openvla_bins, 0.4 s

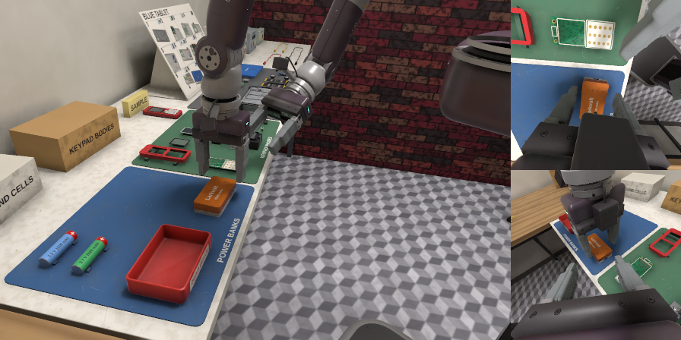R 9 -62 697, -60 75 -27, -73 -39 56, 68. L -65 1 668, -3 85 52, 95 19 -24, 68. Base. Camera 395, 6 -86 -51

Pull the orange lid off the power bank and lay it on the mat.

128 128 128 128 128 128 184 127 129 129 125 123 128 183 128 128 128
